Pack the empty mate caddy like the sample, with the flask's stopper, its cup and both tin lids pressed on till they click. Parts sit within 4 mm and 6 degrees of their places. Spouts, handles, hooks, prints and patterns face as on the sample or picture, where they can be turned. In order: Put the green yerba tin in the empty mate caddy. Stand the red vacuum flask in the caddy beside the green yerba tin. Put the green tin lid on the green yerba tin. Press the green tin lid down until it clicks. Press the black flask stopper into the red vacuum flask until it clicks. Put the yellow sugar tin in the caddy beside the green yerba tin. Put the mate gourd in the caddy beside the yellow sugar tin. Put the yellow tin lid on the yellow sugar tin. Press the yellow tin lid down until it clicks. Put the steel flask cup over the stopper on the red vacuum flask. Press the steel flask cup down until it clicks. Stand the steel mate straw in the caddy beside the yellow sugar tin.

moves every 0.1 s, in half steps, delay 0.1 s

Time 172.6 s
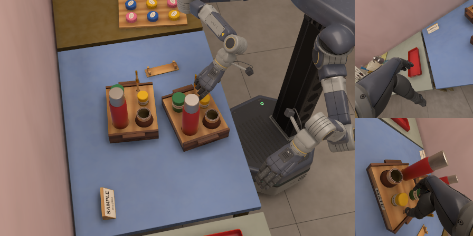C557 R530876529476596516443500418037t515511624i515582626m506544574r490540566l479539559e513827608 L580844427500600500587500549096t515512623i521394624m504394625r487393622l472396602e646851464

hold
R500500502
hold
Rt500502500
R502506504t500507500i500495500m500500499
R504514506502498500500t500502500i500498500m501500500
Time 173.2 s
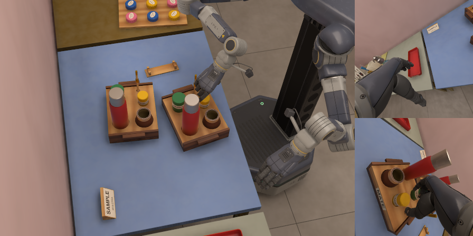C557 R530878529476596516443499418036t515512624i515582626m506544574r490540566l479539559e514828608 L580844427500600500587500549096t515512623i521394624m504394625r487393622l472396602e646851464

R504526506
R504532504
R502528504
R502520504
hold
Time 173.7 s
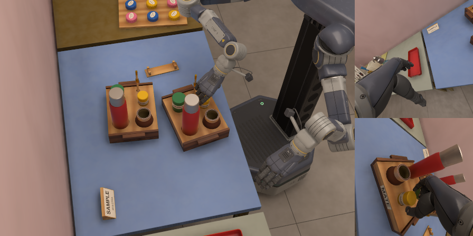C557 R531885529476596517443500418033t515514624i515580626m507544574r490540566l479539559e514832608 L580844427500600500587500549096t515512623i521394624m504394625r487393622l472396602e646851464

R500502502
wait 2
Rt500504500i500496500
Ri500495500
Rt500504500i500495500
Rt500504500i500495500
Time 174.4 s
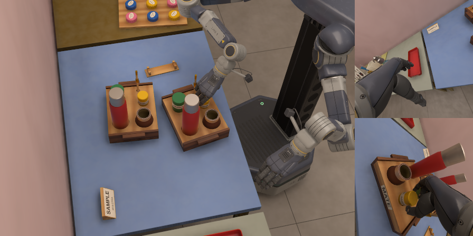C557 R531886529476596517443500418029t515516624i515577626m507544574r490540566l479539559e514833608 L580844427500600500587500549096t515512623i521394624m504394625r487393622l472396602e646851464

Ri500495500
Rt500501500i500498500
Rt500505500i500494499m499500499r500501499l500500499
Rt500510499i501490498m500500497r500500497l500500497
Rt500511498i501489497
Rt500513498i501487498m500500497r500500497l501500497
Rt501513498i501488498m500500497r500500497
Rm500500497r500500497l501501498
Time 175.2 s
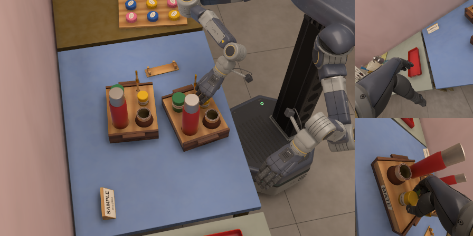C557 R531886529476596517443500418024t515519624i515573625m507544571r490540563l479540556e514833608 L580844427500600500587500549096t515512623i521394624m504394625r487393622l472396602e646851464

Rm500500497r500500497l500500498
hold
Rm500500497r500501497l500500498
hold
R500498504500506500500m500500497
R500498502500510500500m500501498r499501499l500501499e503496486
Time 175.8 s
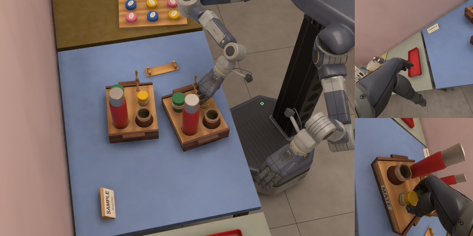C557 R530886529476596517443500418024t515519624i515573625m507544565r491541557l479540552e514833608 L580844427500600500587500549096t515512623i521394624m504394625r487393622l472396602e646851464

R500498502500512500500e501496488
R500498502500512500500
Rm500501499r500502499l500501499
hold
hold
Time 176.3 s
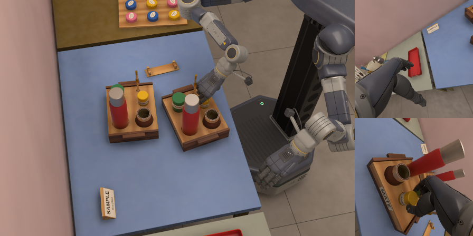C557 R530886529478596519436500423025t515519624i515573625m506545563r490542556l478542551e515832606 L580844427500600500587500549096t515512623i521394624m504394625r487393622l472396602e646851464

hold
Rt500506499i501494499
Rt499500500i500499500
Rt500498500i500501500
Rt500497500i500503500
Rt500497500i500504500
Rt500493500i500508500m500499503r500499502l500499501
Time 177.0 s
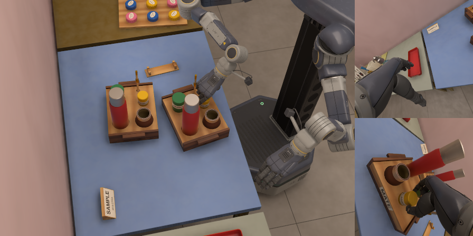C557 R530886529477596519436500423030t515516625i515576626m506546563r490543556l478542551e515832606 L580844427500600500587500549096t515512623i521394624m504394625r487393622l472396602e646851464

Rt500491500i500510500m500498507r500497504l501497503
Rm500498507r500499505l500499504
Rt500497500m500499507r500499503l500499503
Rr500500502l500501504
R500492504m500500503r500500502l501499504
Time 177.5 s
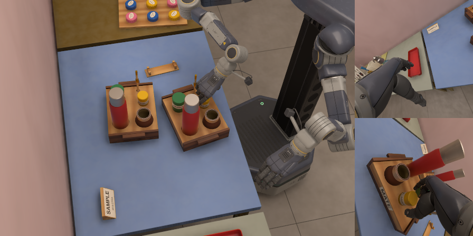C557 R530886529477596519436500423042t515507625i515586626m506543572r490541561l478540555e515832606 L580844427500600500587500549096t515512623i521394624m504394625r487393622l472396602e646851464

R500476504r500500502l501499504
R502450506500494500500r500500502
R505422510500480500500r500500502e488458525
R509402519500464500500r500500502e485446545
R516394527500448500500r500500502e485450567
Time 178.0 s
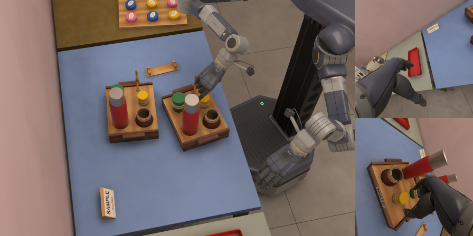C557 R531873530475596517445500417042t515507625i515586626m506543574r490541564l479539559e513827608 L580844427500600500587500549096t515512623i521394624m504394625r487393622l472396602e646851464

R521392535500442500500e489460573
R523394538500442500500e497466572 Le498498500
R527400542500454500500e500468558
R531408546500474498500e504466534
R533426544500500498500e505458512
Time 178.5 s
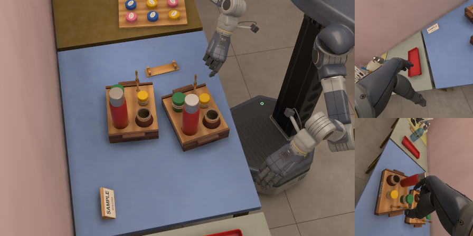C557 R537844539470595503488500401042t515507625i515586626m506543574r490541566l479539560e512816625 L580844427500600500587500549096t515512623i521394624m504394625r487393622l472396602e646852464

R531452538500528498500e505446490
R526484532502550498500
R524512524502564500500
R519540517500562500500
R513558509500550500500
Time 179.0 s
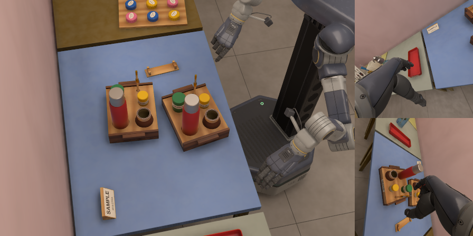C557 R544839548474596514453500412042t515507625i515586626m506543574r490541566l479539560e514802621 L580844427500600500587500549096t515512623i521394624m504394625r487393622l472396602e646851464

R506558506500534500500e505496462
R502544506500516500500e505494484
R502524506e502492500
R502510504
hold
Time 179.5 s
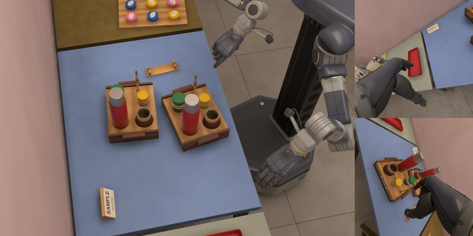C557 R546850549478596519436500423042t515507625i515586626m506543574r490541566l479539560e515799612 L580844427500600500587500549096t515512623i521394624m504394625r487393622l472396602e646851464

hold
hold
hold
hold
hold
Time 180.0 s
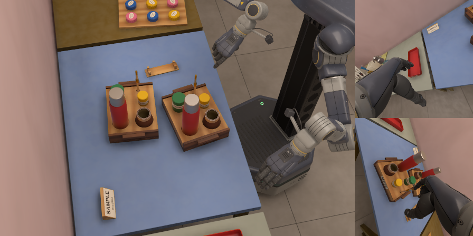C557 R546850549478596519436500423042t515507625i515586626m506543574r490541566l479539560e515799612 L580844427500600500587500549096t515512623i521394624m504394625r487393622l472396602e646851464

hold
hold
hold
hold
hold
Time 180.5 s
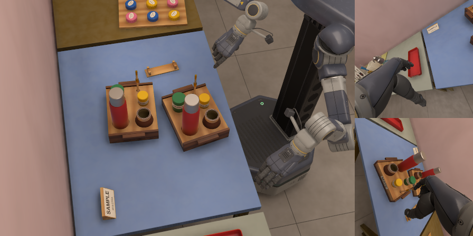C557 R546850549478596519436500423042t515507625i515586626m506543574r490541566l479539560e515799612 L580844427500600500587500549096t515512623i521394624m504394625r487393622l472396602e646851464

done
